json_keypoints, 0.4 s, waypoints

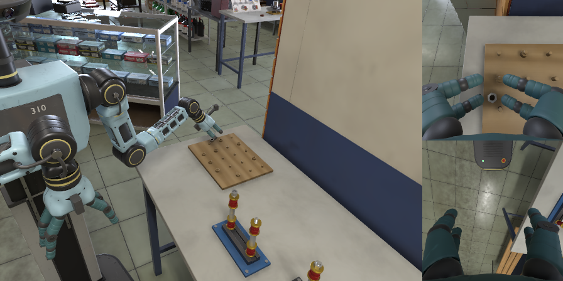R 412 -8 292, 0 0 -100, 0 100 0, 112, tips 19 -66 131, 19 66 131, -19 66 131, -19 -66 131. L 60 717 50, 15 61 -78, 97 -23 0, 26, tips 19 21 109, 19 -21 109, -19 -21 109, -19 21 109. Base. Camera 883 -94 802, -60 57 -57, 67 74 3
{"right": {"points": [412.0, -8.0, 412.1, 411.7, -74.1, 292.2, 411.8, 57.6, 292.0], "thumb": [18.6, -65.8, 131.2], "index": [18.6, 65.7, 131.2], "middle": [-18.6, 65.7, 131.2], "ring": [-18.6, -65.7, 131.2]}, "left": {"points": [42.8, 643.8, 143.1, 82.7, 711.9, 49.8, 38.2, 722.7, 49.9], "thumb": [18.6, 21.0, 108.9], "index": [18.6, -21.0, 108.9], "middle": [-18.6, -21.1, 109.1], "ring": [-18.6, 21.3, 108.9]}, "base": [0.0, 0.0, 0.000]}

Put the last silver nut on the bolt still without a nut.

{"right": {"points": [411.9, -8.0, 412.2, 411.7, -74.0, 292.3, 411.7, 57.7, 292.1]}, "left": {"points": [42.3, 644.0, 113.6, 82.2, 712.2, 20.4, 37.8, 722.9, 20.4], "thumb": [18.6, 20.8, 109.4], "index": [18.6, -21.1, 108.8], "middle": [-18.6, -21.0, 109.2], "ring": [-18.6, 21.2, 109.0]}, "base": [0.0, 0.1, 0.000]}
